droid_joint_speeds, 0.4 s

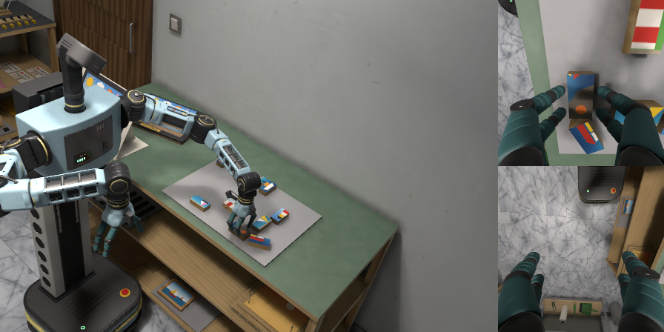R joints 114 48 -97 102 -73 97 144, 462 -192 290, 0 0 -100, 0 100 0, 112, tips 19 -66 131, 19 66 131, -19 66 131, -19 -66 131. L joints 71 41 -79 63 -102 82 106, 576 310 47, 0 0 -100, 9 100 0, 44, tips 18 31 131, 19 -30 131, -19 -30 131, -19 31 131. Torso joints 700. Base. Camera 1186 -836 1301, -38 71 -59, 81 56 15

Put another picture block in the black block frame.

[0.00, 0.00, 0.00, 0.00, 0.00, 0.00, 0.00, 0.00, 0.000, 0.000, 0.000, 0.000, 0.000, 0.000, 0.000, 0.000, 0.000, 0.000, 0.000, 0.000, -0.03, -0.02, -0.01, -0.04, -0.01, -0.04, -0.01, 0.60, 0.000, 0.000, 0.000, 0.000, 0.000, 0.000, 0.000, 0.000, 0.000, 0.000, 0.000, 0.000, 0.000, 0.000, 0.000, 0.000]
